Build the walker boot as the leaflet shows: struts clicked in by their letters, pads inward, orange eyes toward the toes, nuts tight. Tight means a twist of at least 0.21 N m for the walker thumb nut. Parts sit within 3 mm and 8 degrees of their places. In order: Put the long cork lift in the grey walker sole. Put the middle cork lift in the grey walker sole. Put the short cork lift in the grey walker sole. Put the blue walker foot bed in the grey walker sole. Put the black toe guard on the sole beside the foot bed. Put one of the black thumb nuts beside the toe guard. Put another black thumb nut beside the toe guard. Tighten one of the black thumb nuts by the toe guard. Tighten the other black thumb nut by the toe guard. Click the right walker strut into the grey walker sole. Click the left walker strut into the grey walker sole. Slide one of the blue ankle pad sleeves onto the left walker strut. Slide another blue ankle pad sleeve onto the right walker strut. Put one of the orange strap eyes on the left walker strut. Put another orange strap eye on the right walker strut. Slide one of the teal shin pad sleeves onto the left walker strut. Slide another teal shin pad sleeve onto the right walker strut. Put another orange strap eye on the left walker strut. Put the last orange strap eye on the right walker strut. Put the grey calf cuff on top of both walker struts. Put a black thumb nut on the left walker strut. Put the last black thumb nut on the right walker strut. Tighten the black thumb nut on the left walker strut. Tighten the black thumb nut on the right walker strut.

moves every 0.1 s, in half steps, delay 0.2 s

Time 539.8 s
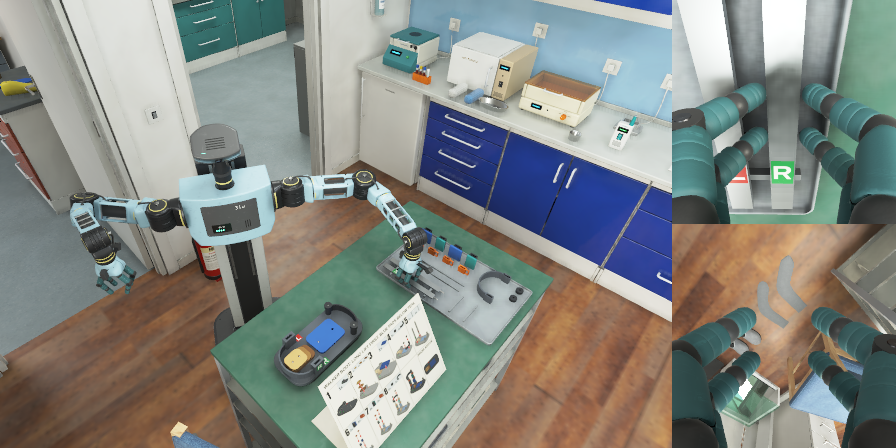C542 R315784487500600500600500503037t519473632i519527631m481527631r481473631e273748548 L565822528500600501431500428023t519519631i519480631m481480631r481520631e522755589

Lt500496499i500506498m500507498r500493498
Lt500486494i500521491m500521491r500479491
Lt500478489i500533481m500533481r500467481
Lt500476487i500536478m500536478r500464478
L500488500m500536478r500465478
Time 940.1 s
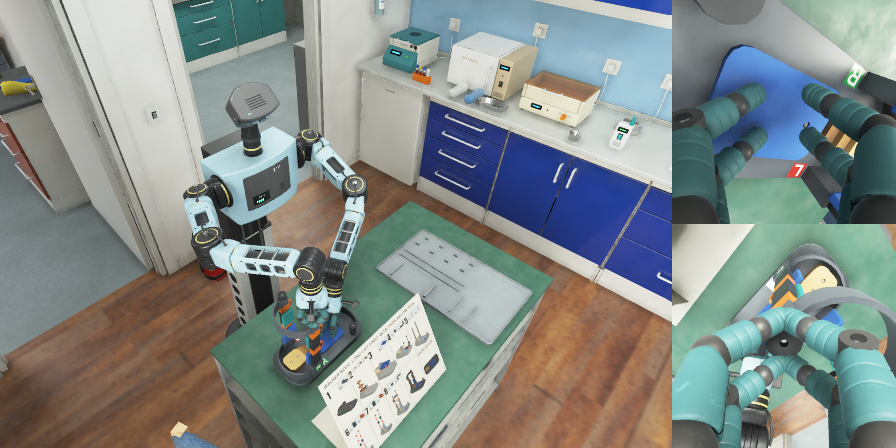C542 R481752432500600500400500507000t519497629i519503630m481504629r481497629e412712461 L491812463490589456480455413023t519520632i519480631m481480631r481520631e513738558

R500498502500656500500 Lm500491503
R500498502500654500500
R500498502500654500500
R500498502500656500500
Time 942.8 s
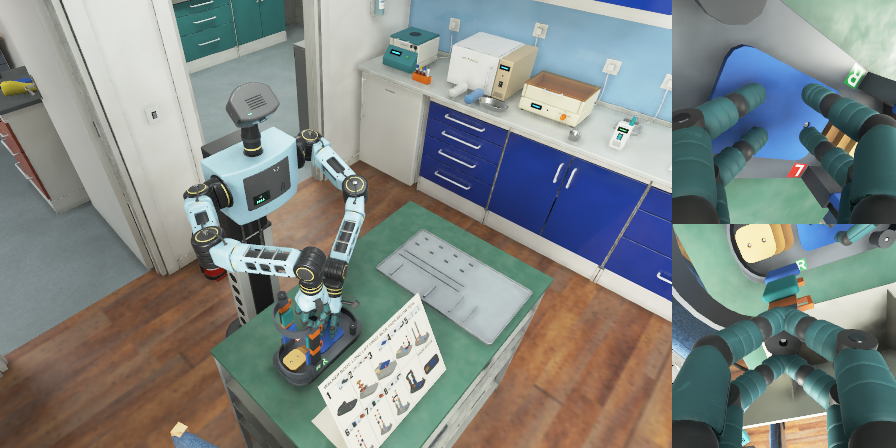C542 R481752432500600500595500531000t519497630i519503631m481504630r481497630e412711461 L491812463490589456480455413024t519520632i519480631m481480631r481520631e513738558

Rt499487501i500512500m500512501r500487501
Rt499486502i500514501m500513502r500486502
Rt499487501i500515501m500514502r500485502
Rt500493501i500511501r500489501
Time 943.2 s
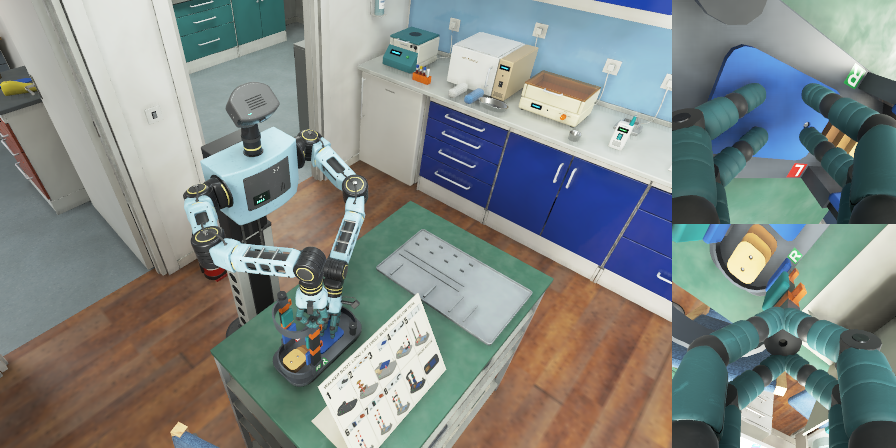C542 R481752432500600500600500496000t519493630i519505630m481506629r481495629e412711461 L491812463490589456480455413024t519520632i519480631m481480631r481520631e513738558

Rt500499500i500503500m500503500r500497500 Lm500490503
R500502500500492500500t500502500i500499500m500499500r500501500
R500502502500450500500i500497500r500503500
R500500502500404500500
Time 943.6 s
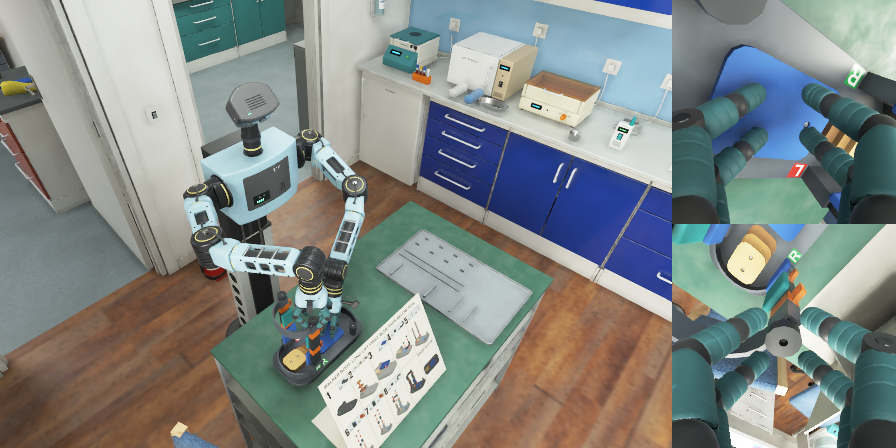C542 R481752432500600500600500495022t519482631i519519631m481519631r481480631e412711461 L491812463490589456480455413023t519520632i519480631m481480631r481520631e513738558

R500500502500366500500
R500500500500350500500
R500500500500346500500
R500500500500346502500
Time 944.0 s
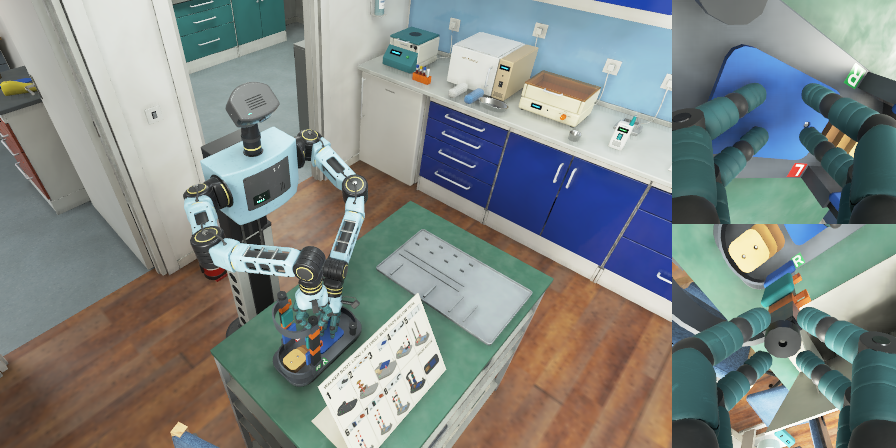C542 R481752432500600500589500546017t518483631i519517631m481517631r481483631e412711461 L491812463490589456480455413023t519520632i519480631m481480631r481520631e513738558

R500500502500346502500
R500500502500344500500
R500500502500344500500
R500500500500344500500 Li500493503
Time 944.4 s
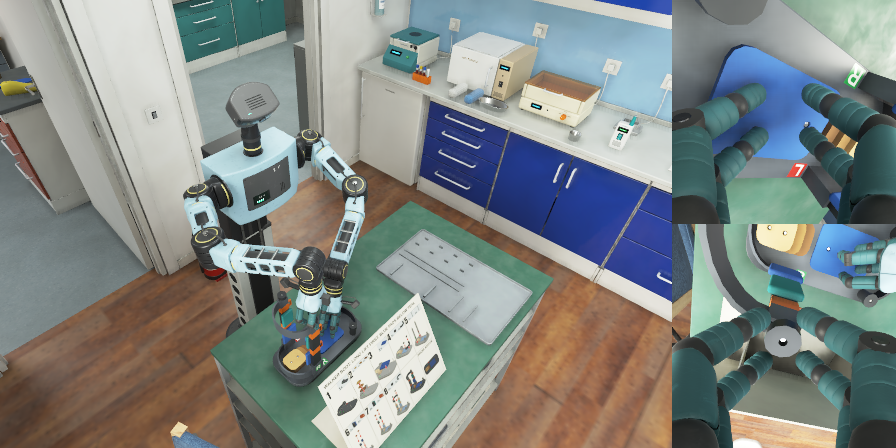C542 R481752432500600500522500598017t518483631i519517631m481517631r481483631e412712461 L491812463490589456480455413023t519520632i519480631m481480631r481520631e513738558

R500500500498344500500
R500500500498344500500
R500500502500344500500
R500500502500346500500 Li500492502
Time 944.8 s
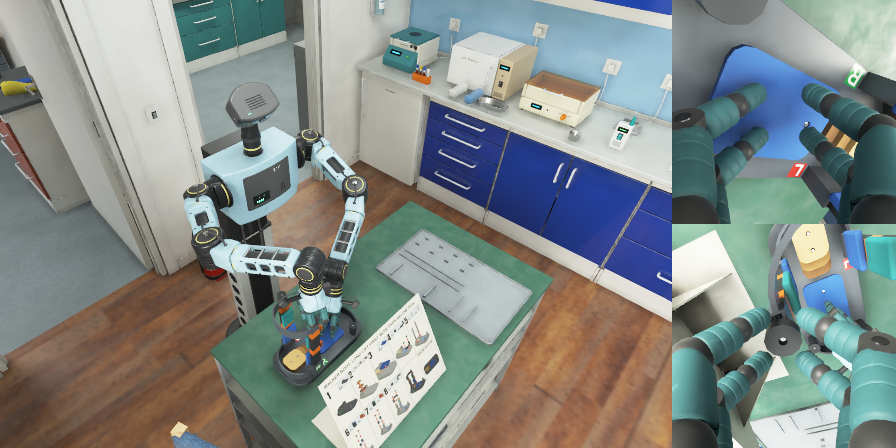C542 R481752432500600500438500579017t518483631i519517631m481517631r481483631e412712461 L491812463490589456480455413023t519520632i519480632m481480631r481520631e513738558

R500500502500346500500 Lm500490502
R500500500500346500500
R500500500500344500500
R500500500500344500500e502494502 Li500492501
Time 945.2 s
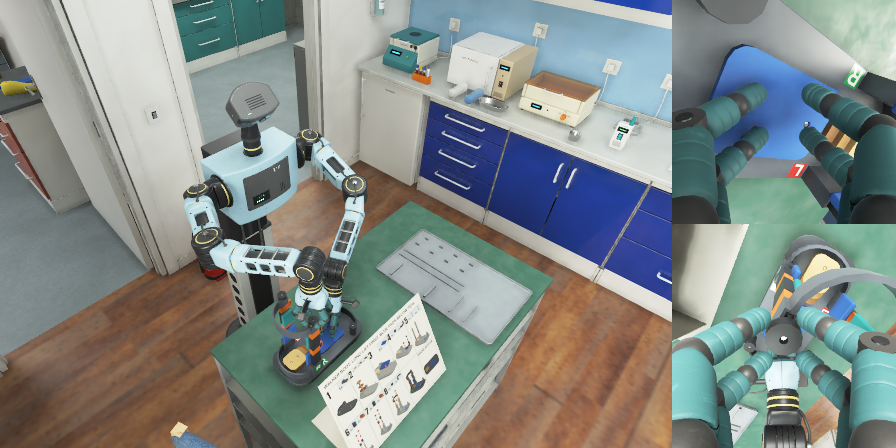C542 R481752432500600500401500514017t518483631i519517631m481517631r481483631e412712461 L491812463490589456480455413023t519520632i519480632m481480632r481520631e513738558

R500500500500344500500
R500500500500344500500
R500500500500346500500 Lm500489501
R500500500500346500500
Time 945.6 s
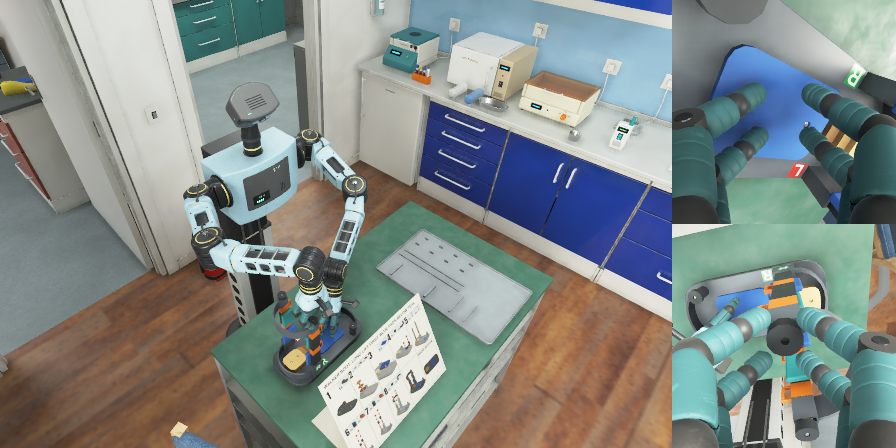C542 R481752432500600500426500432017t518483631i519517631m481517631r481483631e412712461 L491812463490589456480455413023t519520632i519480631m481480631r481520631e513738558

R500500502500346500500
R500500502500344500500t500505500i500495500m500495500r500505500 Lm500490502
R500500502500344500500
R500500502500352500500t500505500i500495500m500494500r500505500
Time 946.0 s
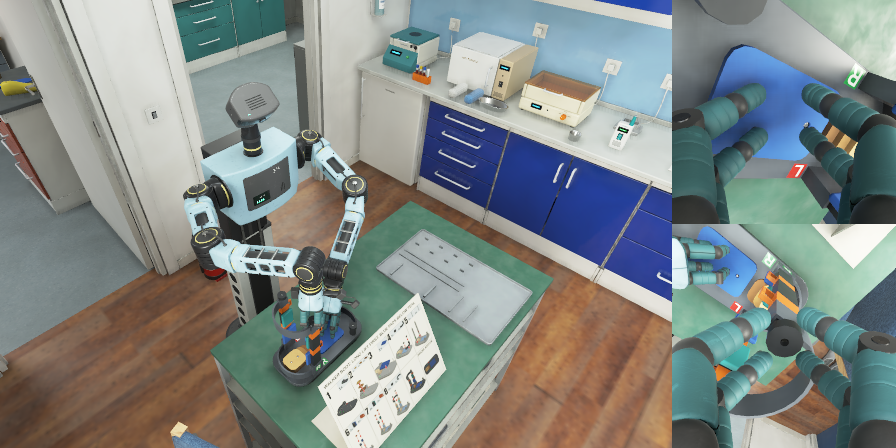C542 R481752432500600500516500401017t518483631i519517631m481517631r481483631e412712461 L491812463490589456480455413024t519520632i519480631m481480631r481520631e513738558

R500500502500394500500t500505500i500495500m500494500r500505500
R500500502500440500500t500505500i500495500m500494500r500505500
Rt500505500i500495500m500494500r500505500 Lm500490503
Rt500505500i500500499m500494500r500505500
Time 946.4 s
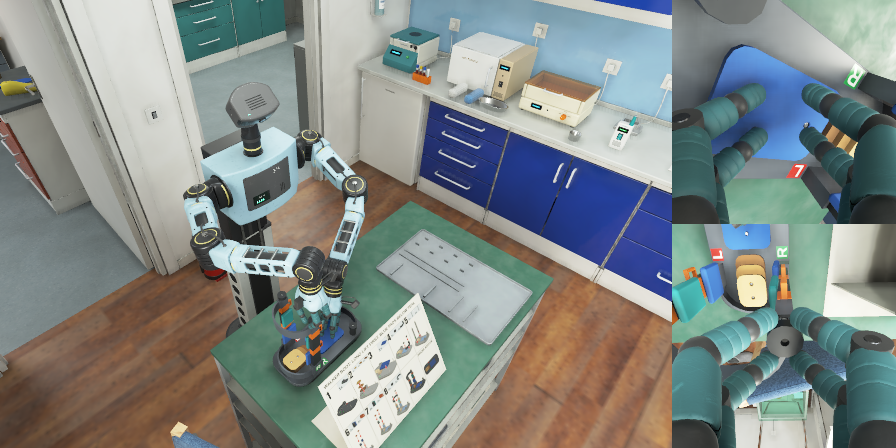C542 R481752432500600500579500439005t518490631i519511631m481510631r481489631e412712461 L491812463490589456480455413024t519520632i519480631m481480631r481520631e513738558

Rt500505498i500493497m500493497r500507497
Rt500509496i500486494m500486493r500513494
Rt500512494i500481492m500481490r500518491
hold
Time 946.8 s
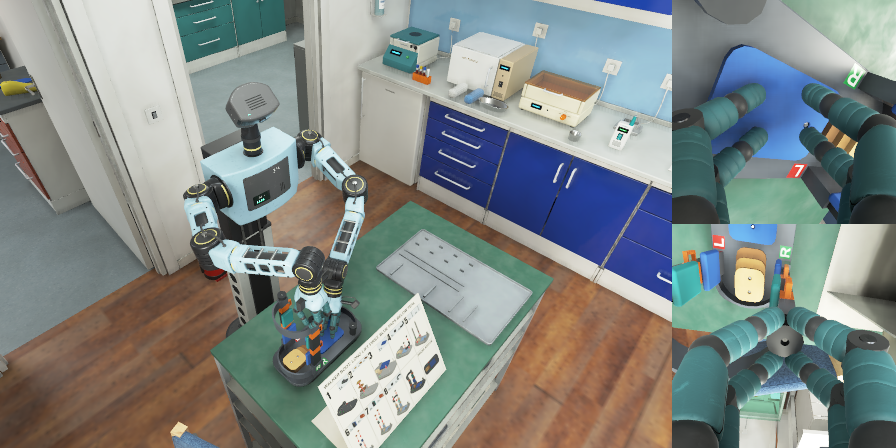C542 R481752432500600500582500443000t519493632i519510631m481508632r481492632e412712461 L491812463490589456480455413024t519520632i519480631m481480631r481520631e513738558

R500498502500528500500
R500498502500574500500
R500498502500618500500 Lm500491503
R500498502500642500500 Li500493503
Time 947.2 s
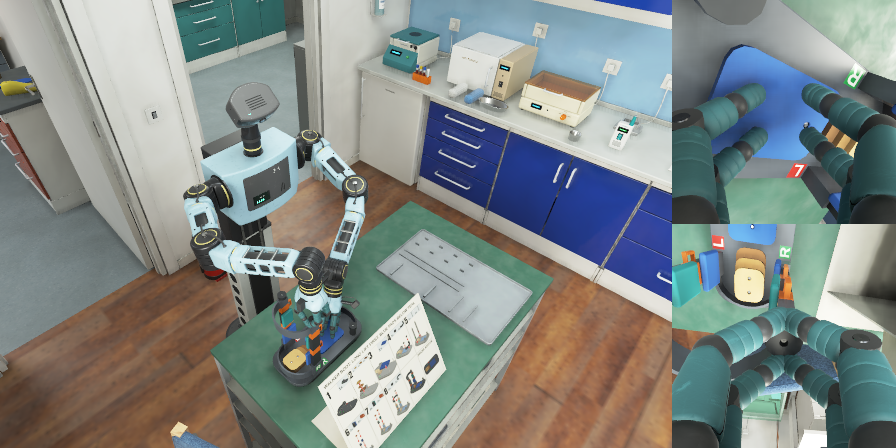C542 R481752432500600500581500441000t519498629i519504630m481503630r481497630e412712461 L491812463490589456480455413024t519520632i519480631m481480631r481520631e513738558

R500498502500652500500
R500498502500654500500
R502498502500654500500
R502498502500654500500
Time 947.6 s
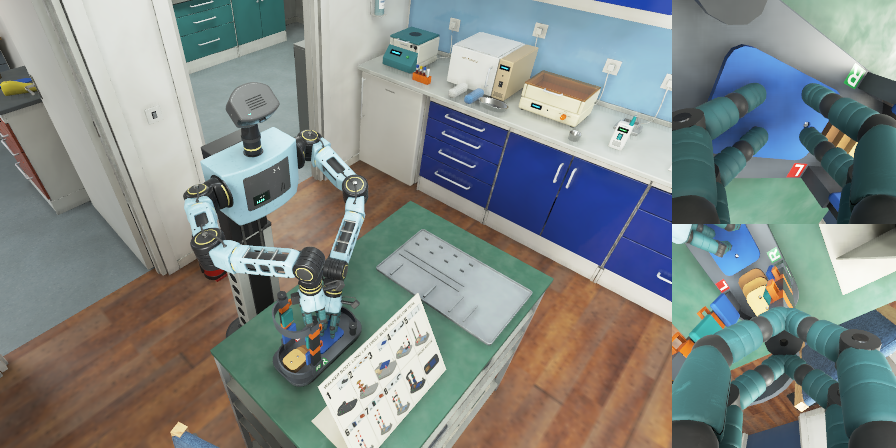C542 R481752432500600500512500401000t520498629i519504630m481503630r481497630e412713461 L491812463490589456480455413023t519520632i519480631m481480631r481520631e513738558

R502500502500656500500 Li500492502
R500498502500656500500
R500498502500656500500e502492502
R500500502500654500500
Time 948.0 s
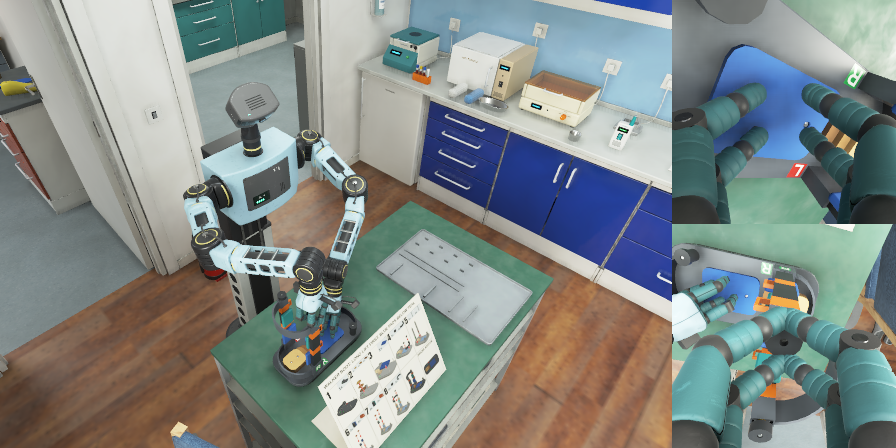C542 R481752432500600500440500420000t520498629i519504630m481503630r481497630e412713461 L491812463490589456480455413023t519520632i519480632m481480631r481520631e513738558

R500500502500654500500 Li500492501
R500500502500654500500
R500498502500656500500
R500498502500656500500 Lm500490502
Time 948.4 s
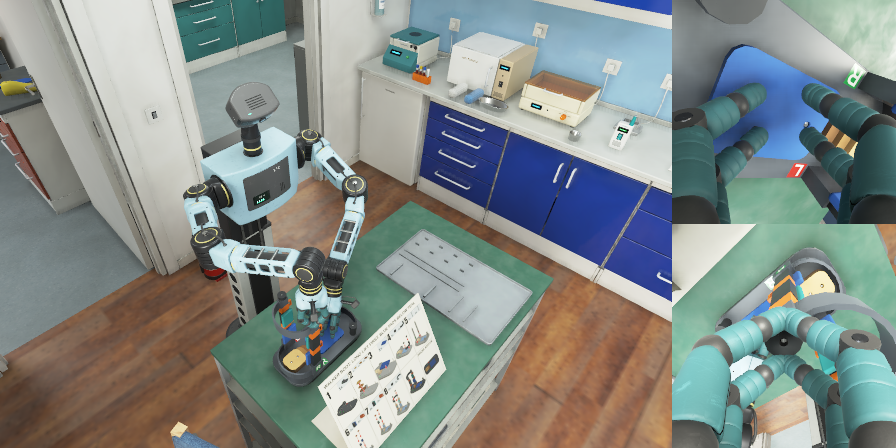C542 R481752432500600500400500495000t520498630i519504630m481503630r481497630e412712461 L491812463490589456480455413023t519520632i519480632m481480631r481520631e513738558

R500500502500656500500
R500500502500654500500
R500500502500654500500
R500500502500654500500
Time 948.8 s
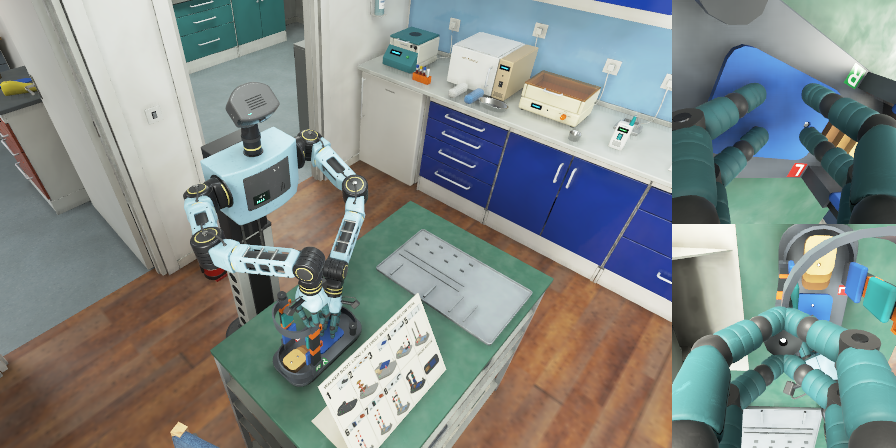C542 R481752432500600500441500581000t520497630i519504630m481503630r481497630e412712461 L491812463490589456480455413023t519520632i519480631m481480631r481520631e513738558

R500500502500654500500
R500500502500656500500
R500500502500656500500
R500500502500656500500
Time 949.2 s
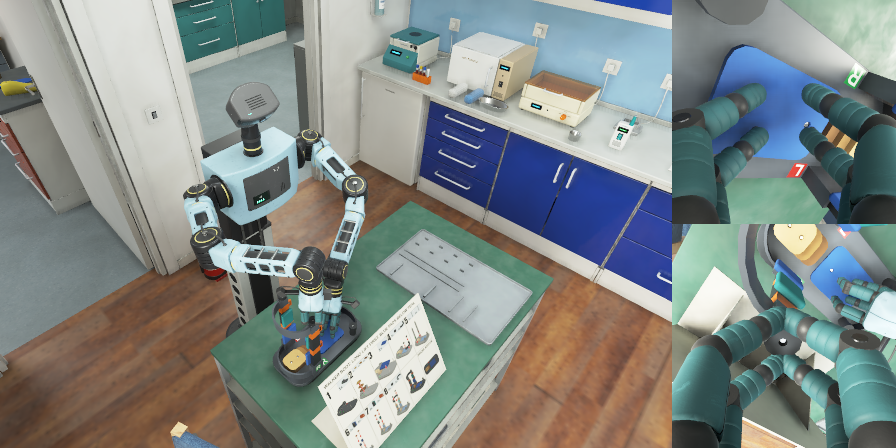C542 R481752432500600499524501597000t520497630i519504630m481502630r481497630e412712461 L491812463490589456480455413023t519520632i519480631m481480631r481520631e513738558

R500500502500654498500
R500500502500654498500e502492502
R500500502500628498500t499506497i500489494m500489494r500511494
R500500502502582500500t499498499i500498498m500499498r500502498
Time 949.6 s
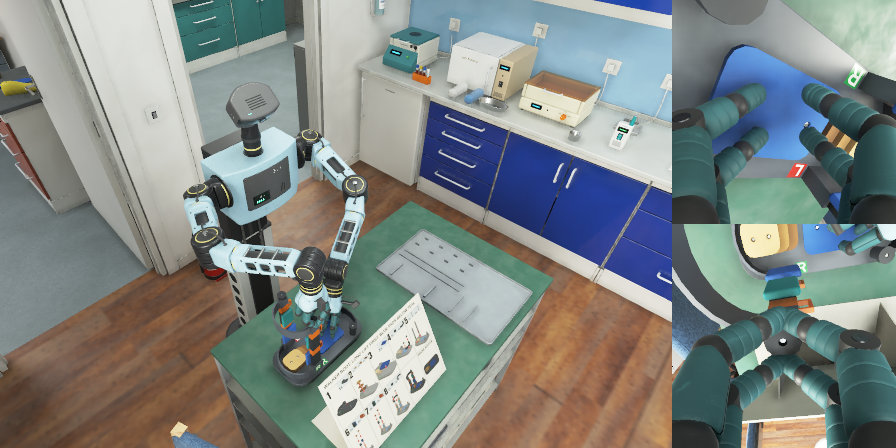C542 R481752432500600499585501553000t520497630i519504630m481502630r481497630e412711461 L491812463490589456480455413023t519520632i519480631m481480631r481520631e513738558

Rt499489501i500509501m500510501r500491501
Rt499486502i500513502m500514502r500487502
R500498504500502500500t499486502i500515502m500515502r500485502 Li500492502
Rt499491501i500513501m500514501r500486501
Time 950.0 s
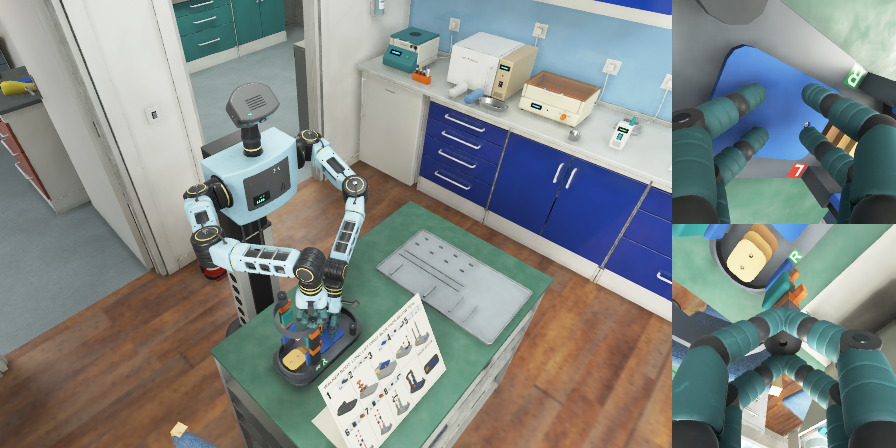C542 R481753432500600500600500499000t520495629i519504629m481504629r481496629e412710461 L491812463490589456480455413023t519520632i519480631m481480631r481520631e513738558

Rt500498500i500506500m500506500
R500500500i500501500m500501500r500499500
R500500500500474500500t500502500i500498500m500498500r500502500
R500500500500428500500 Lm500489502
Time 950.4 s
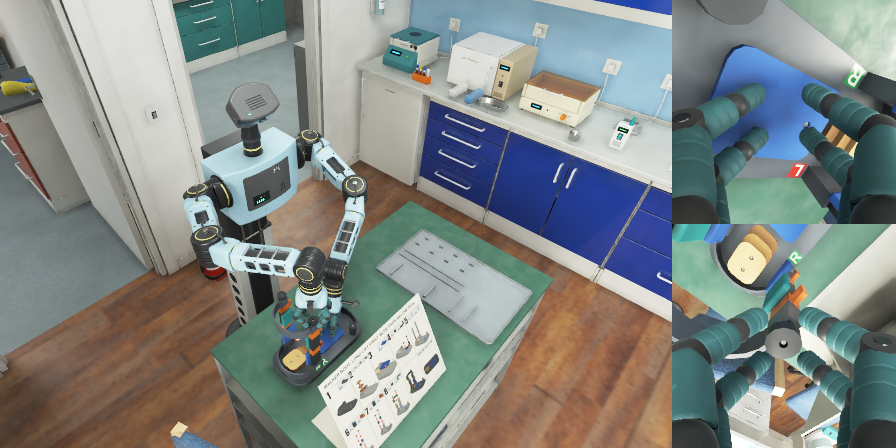C542 R481752432500600500600500498021t518481631i519519631m481519631r481481631e412710461 L491812463490589456480455413024t519520632i519480631m481480631r481520631e513738558

R500500502500382500500r500502500
R500500502500356500500m500499500
R500500502500348500500
R500500502500346500500
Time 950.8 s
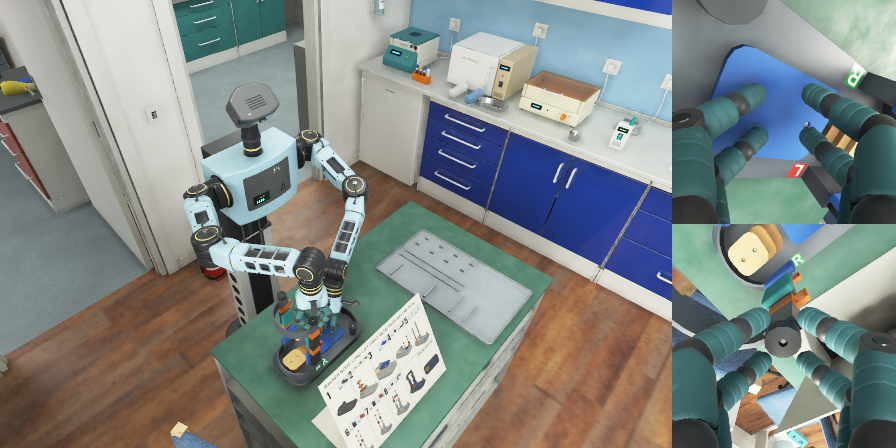C542 R481752432500600500592500538017t518483631i519517631m481517631r481483631e412711461 L491812463490589456480455413024t519520632i519480631m481480631r481520631e513738558

R500500502500344500500
R500500502500344500500
R500500500498344500500
R500500500498346500500
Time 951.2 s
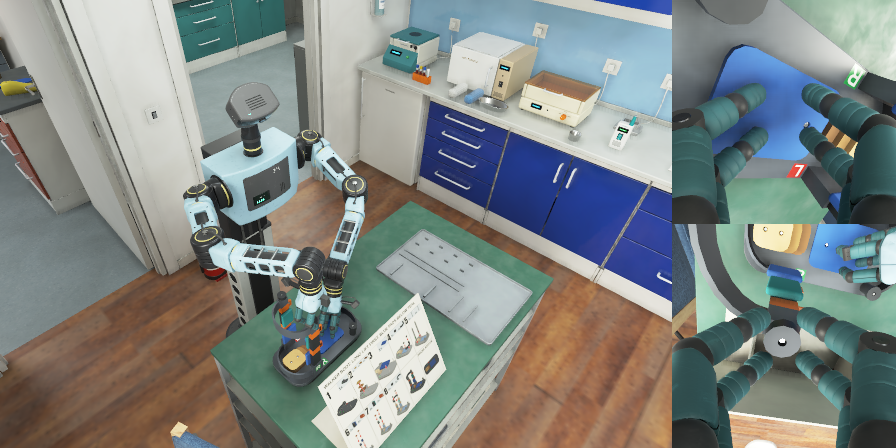C542 R481752432500600500530500595017t518483631i519517631m481517631r481483631e412711461 L491812463490589456480455413024t519520632i519480631m481480631r481520631e513738558

R500500502498346500500
R500500502500344500500
R500500502500344500500
R502500502500344500500
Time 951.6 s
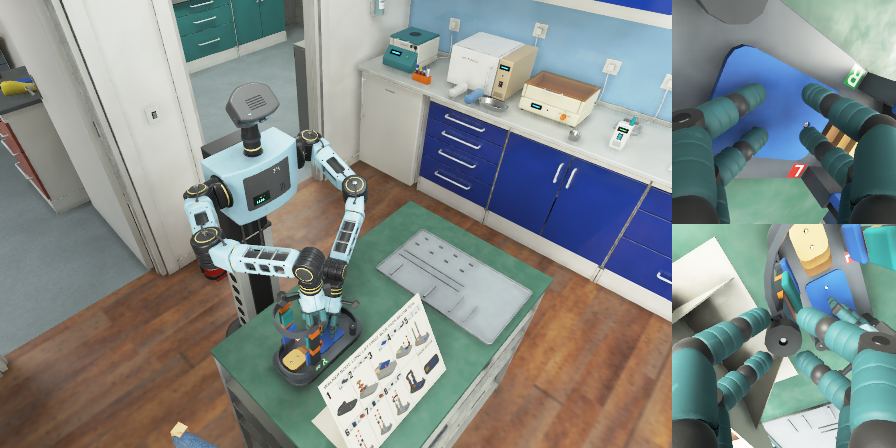C542 R481752432500600500455500589017t518483631i519517631m481517631r481483631e412712461 L491812463490589456480455413024t519520632i519480631m481480631r481520631e513738558

R502500502498344500500
R500500502498344500500
R500500500500346500500
R500500500500346500500
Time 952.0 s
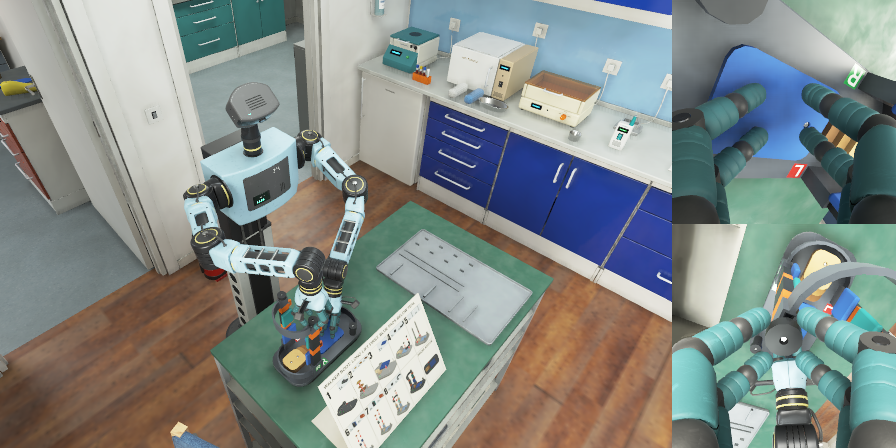C542 R481752432500600500402500522017t518483631i519517631m481517631r481483631e412712461 L491812463490589456480455413024t519520632i519480631m481480631r481520631e513738558

R500500500500346500500
R500500502500344500500
R500500502500344500500
R500500502500344500500 Li500492503
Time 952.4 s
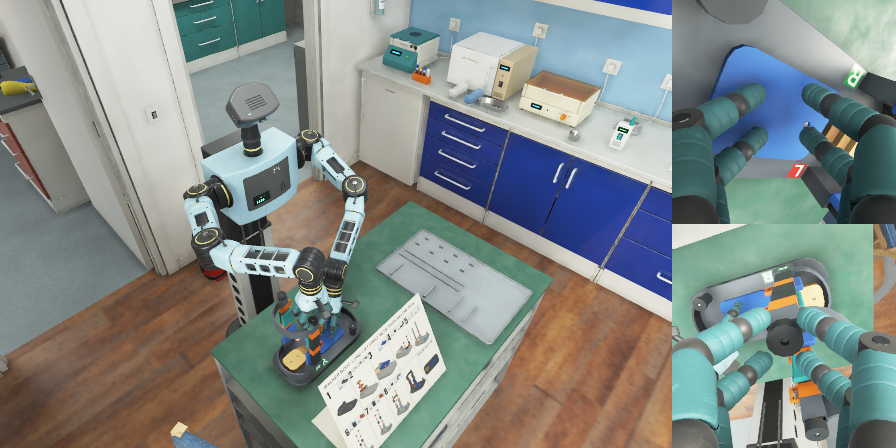C542 R481752432500600500421500439017t518483631i519517631m481517631r481483631e412712461 L491812463490589456480455413024t519520632i519480631m481480631r481520631e513738558

R502500502500344500500
R500500502500344500500
R500500502500344500500t500505500i500495500m500495500r500504500
R500500500500346500500
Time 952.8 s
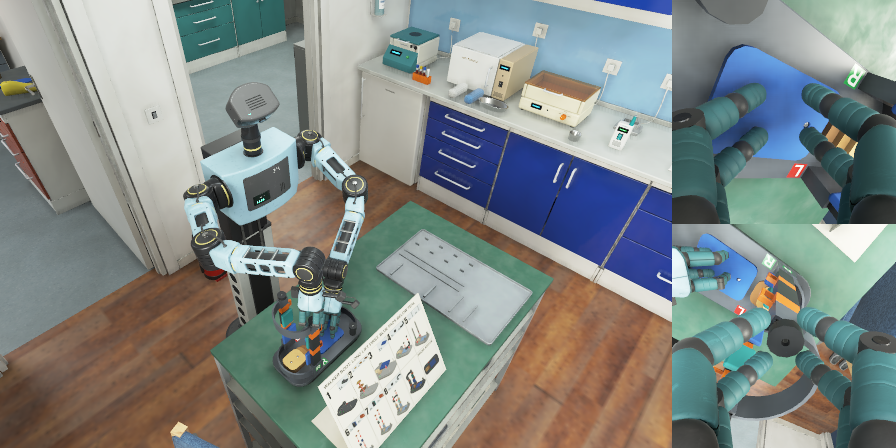C542 R481752432500600500508500400017t518483631i519517631m481517631r481483631e412713461 L491812463490589456480455413023t519520632i519480631m481480631r481520631e513738558

R500500500500372500500t500505500m500495500r500504500
R500500500500418500500t500505500i500495500m500495500r500504500 Li500491502
Rt500505500i500495500m500495500r500504500
Rt500505500i500495500m500495500r500504500
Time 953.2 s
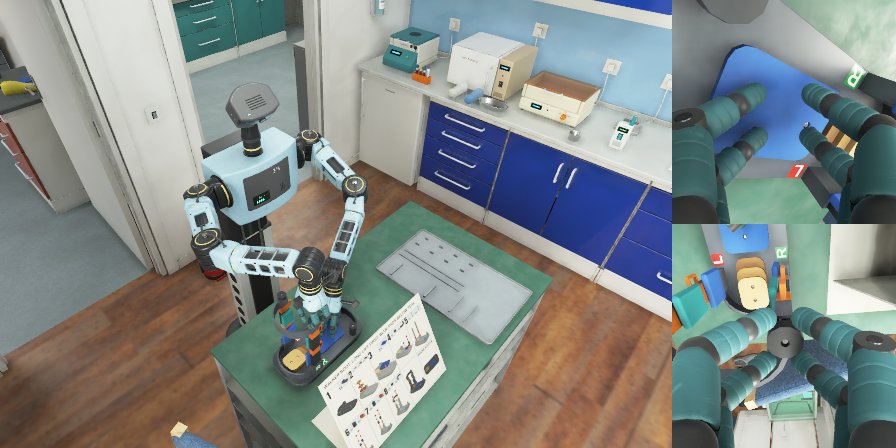C542 R481752432500600500573500432009t518488631i519513631m481513631r481486631e412713461 L491812463490589456480455413023t519520632i519480631m481480631r481520631e513738558

Rt500506500i500495500m500495500r500504500
Ri500495500m500494500r500499500 Lm500490503
Rt500504498i500494497m500494497r500505498
Rt500509496i500487494m500486494r500513495
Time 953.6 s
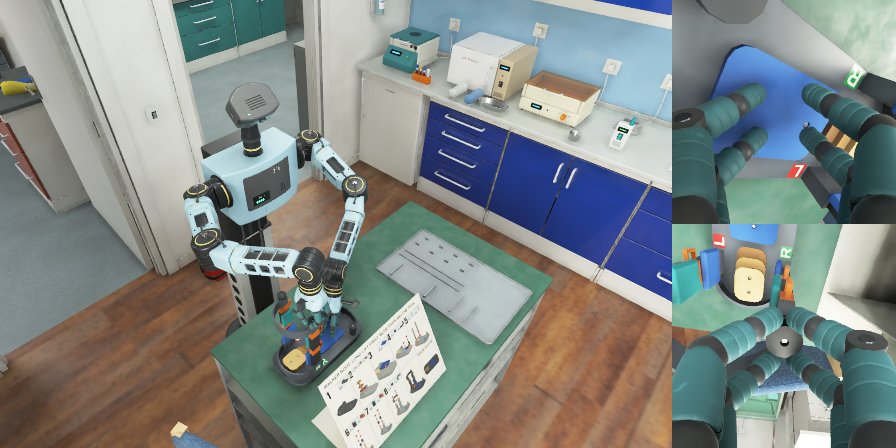C542 R481752432500600500584500445000t519493632i519509632m481509632r481490631e412713461 L491812463490589456480455413023t519520632i519480631m481480631r481520631e513738558

Rt500512494i500482491m500481490r500519492
Rt500512494
R502500502500526500500r500514493
R502498502500572500500e506494502 Lm500490502
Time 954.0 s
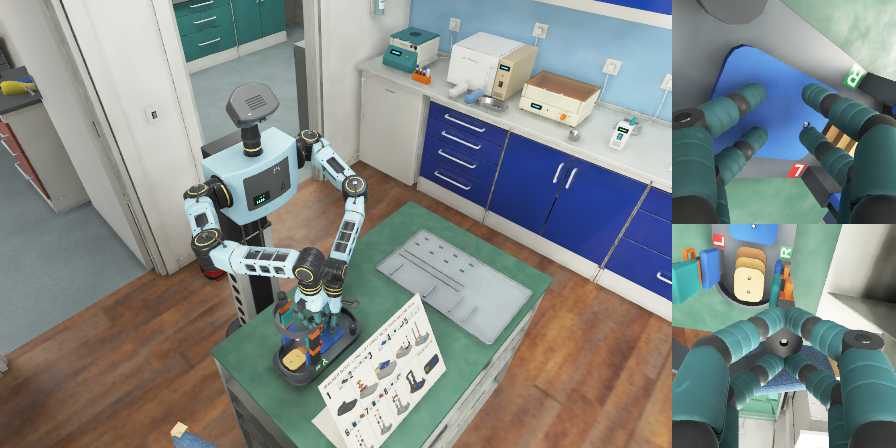C542 R481752432500600500583500445000t519496631i519506631m481506631r481494630e412713461 L491812463490589456480455413024t519520632i519480631m481480631r481520631e513738558

R502498504500618500500r500512494
R500498504500644500500m500487493 Li500492501
R500498504500652500500
R500498504500654500500
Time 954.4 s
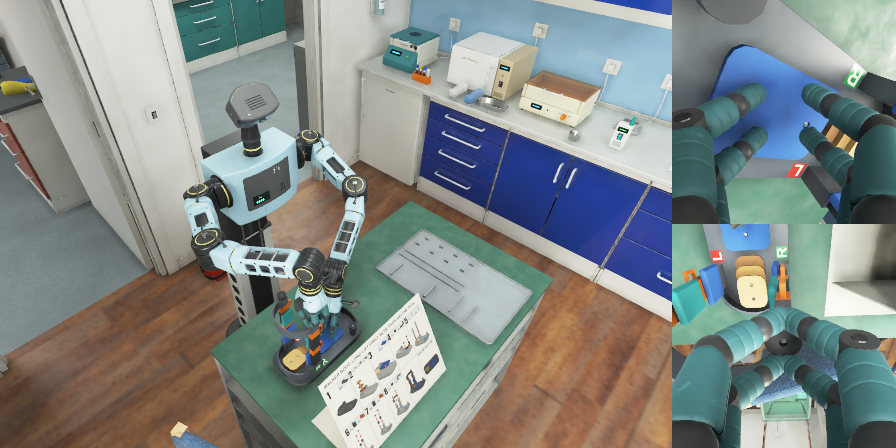C542 R481753432500600500554500416000t520498630i519504630m481503630r481496629e412712461 L491812463490589456480455413024t519520632i519480631m481480631r481520631e513738558

R502498502500656500500
R502500502500656500500
R502500502500656500500
R500500504500656500500 Lm500491503
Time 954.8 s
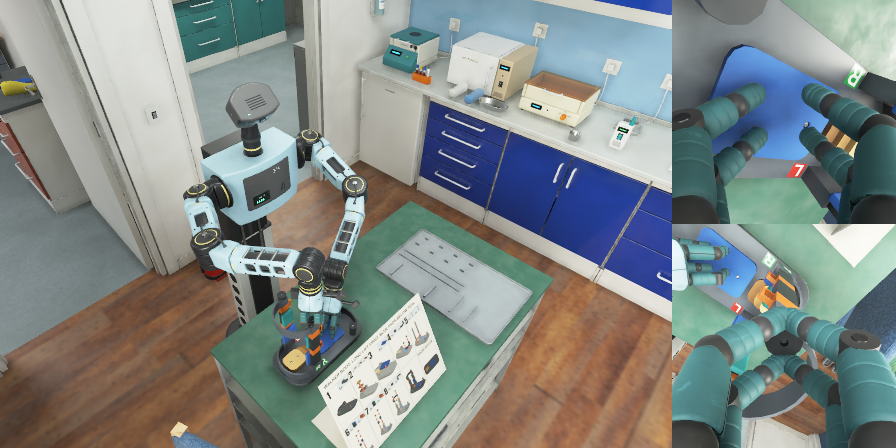C542 R481753432500600500471500404000t520498630i519504630m481503630r481497629e412713461 L491812463490589456480455413024t519520632i519480631m481480631r481520631e513738558

R500500504500656500500
R500500502500656500500 Li500492502
R502500502500656500500e506494502
R502500502500654500500
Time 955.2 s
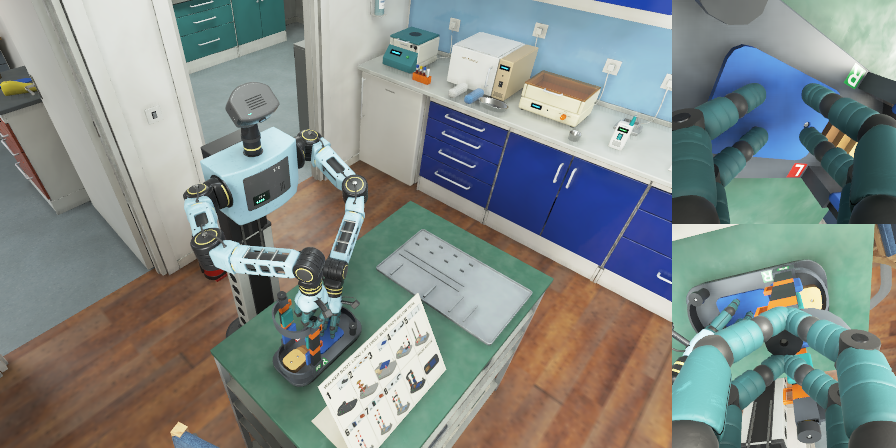C542 R481753432500600500408500462000t520498630i519505631m481503630r481497629e412713461 L491812463490589456480455413024t519520632i519480631m481480631r481520631e513738558

R502500502500654500500
R500500502500656500500
R500500502500656500500 Lm500490502
R500500502500656500500
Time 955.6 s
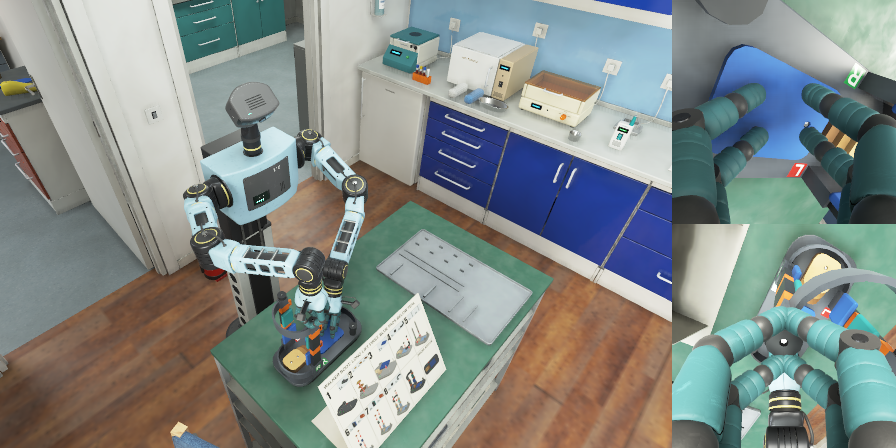C542 R481753432500600500412500547000t520498630i519505631m481503630r481497629e412712461 L491812463490589456480455413024t519520632i519480631m481480631r481520631e513738558

R500500502500656500500
R500500502500656500500
R500500502500656500500
R500500502502656500500
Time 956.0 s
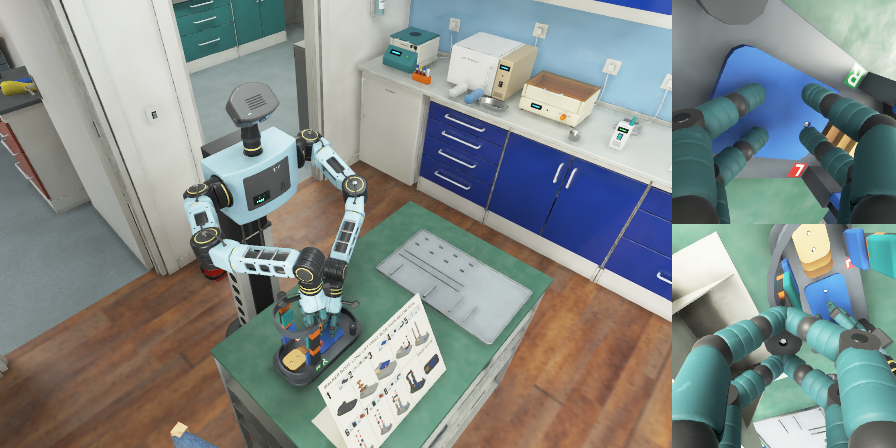C542 R481753432500600499480501598000t520497630i519504630m481502630r481496629e412712461 L491812463490589456480455413024t519520632i519480631m481480631r481520631e513738558

R500500502502656500500
R500500502500654500500
R500500502500654500500e500492504
R500500502500656500500
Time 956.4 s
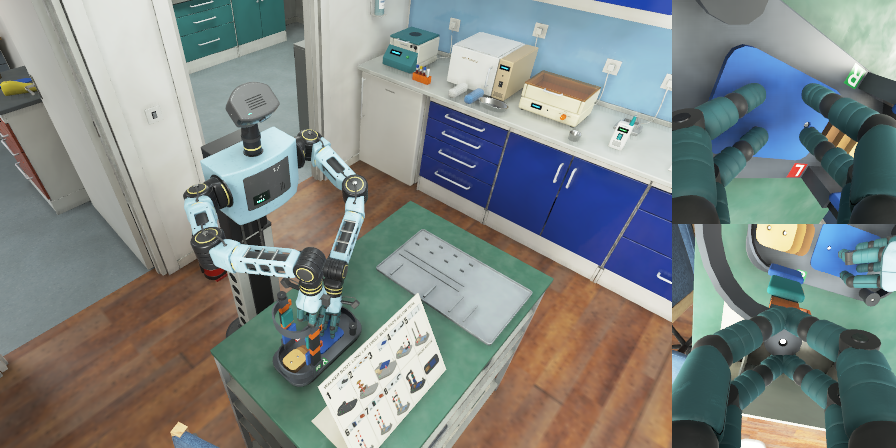C542 R481753432500600500554500584000t520497630i519504630m481502630r481496629e412712461 L491812463490589456480455413024t519520632i519480631m481480631r481520631e513738558

R500500502500630498500t499507497i500488494m500490495r500510495
R500500502500584500500t499499499i500497497m500499498r500501498
Rt499489501i500508500m500510501r500491501
Rt499486502i500512501m500514502r500487502
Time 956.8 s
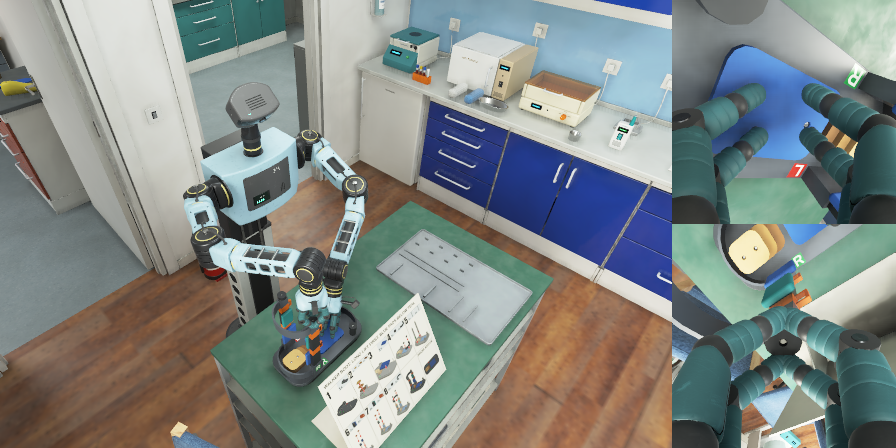C542 R481753432500600500600500508000t520497630i519504630m481502630r481496629e412711461 L491812463490589456480455413024t519520632i519480631m481480631r481520631e513738558

Rt499486502i500514502m500515502r500486503
Rt499490501i500513502m500514502r500487502 Li500492503
Rt500497500i500507501r500494501
Rt500501500i500501500m500501500r500499500
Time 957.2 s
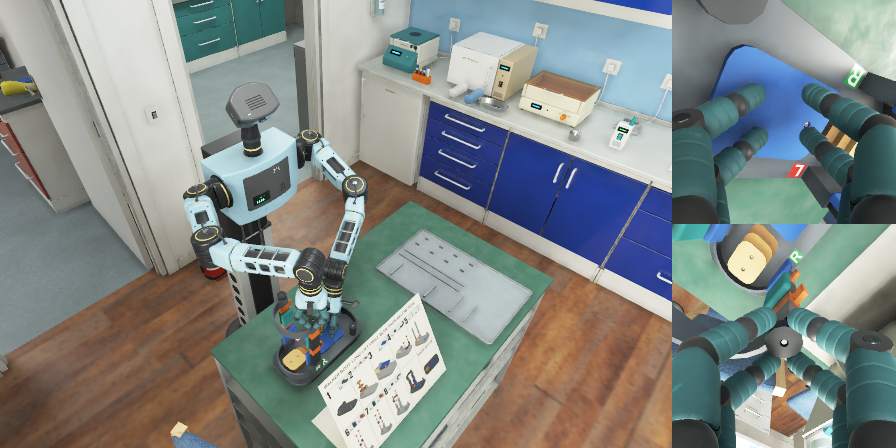C542 R481753432500600500600500498011t519485631i519513631m481512631r481487631e412711461 L491812463490589456480455413024t519520632i519480631m481480631r481520631e513738558

R500500502500474500500r500502500
R500500502500426500500i500498500m500497500 Li500492502
R500500502500382500500
R500500500500356500500
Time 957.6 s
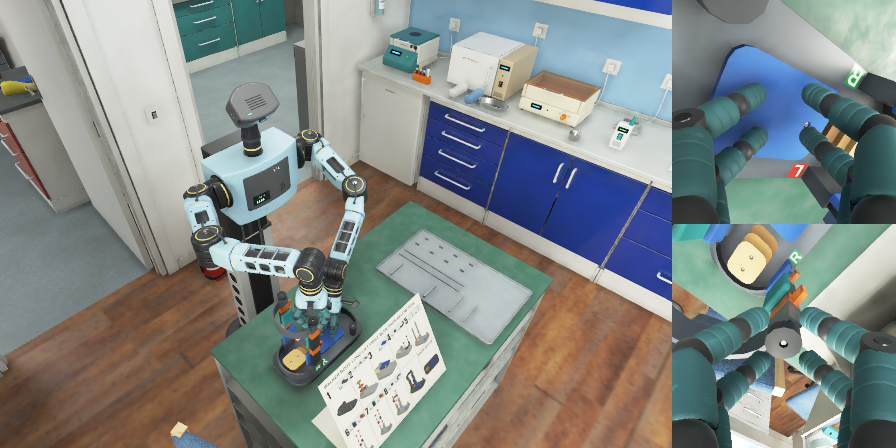C542 R481753432500600500600500504019t519483631i519518631m481518631r481482631e412711461 L491812463490589456480455413023t519520632i519480631m481480631r481520631e513738558

R500500500500348500500
R500500500500346500500
R500500502500344500500
R500500502500344500500
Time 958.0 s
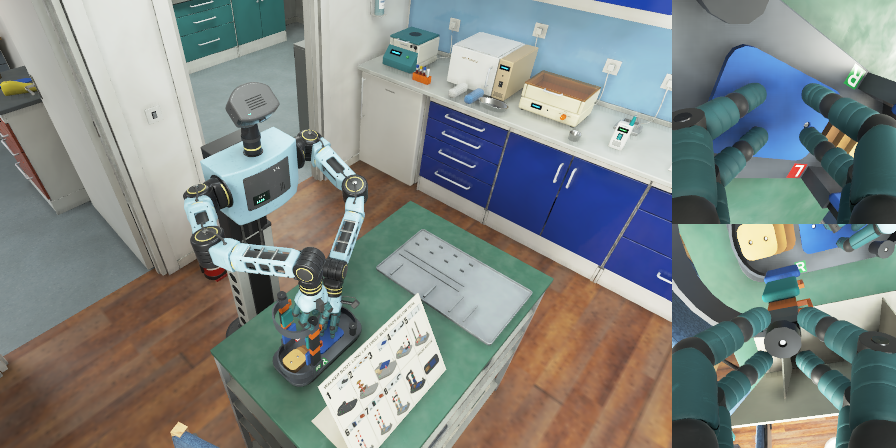C542 R481753432500600500575500566017t519483631i519517631m481517632r481483631e412711461 L491812463490589456480455413023t519520632i519480631m481480631r481520631e513738558

R500500502500344500500
R500500500500346500500
R502500502498346500500
R502500502498344500500
